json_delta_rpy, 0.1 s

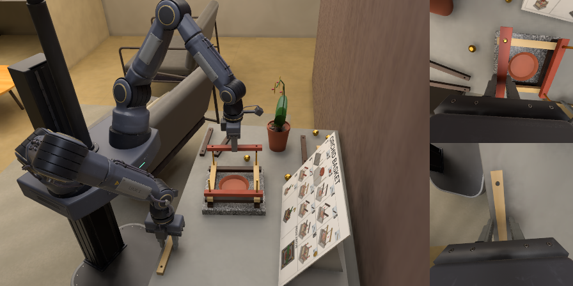R 418 -121 19, 0 0 -100, 94 33 0, 34. L 455 264 159, 0 0 -100, 44 -90 0, 19. Base. Camera 955 -640 937, -44 68 -59, 86 50 -6

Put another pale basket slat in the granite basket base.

{"right": {"grip": 0.00}, "left": {"position": {"x": 0.6, "y": -0.6, "z": -2.4}, "grip": 0.00}}
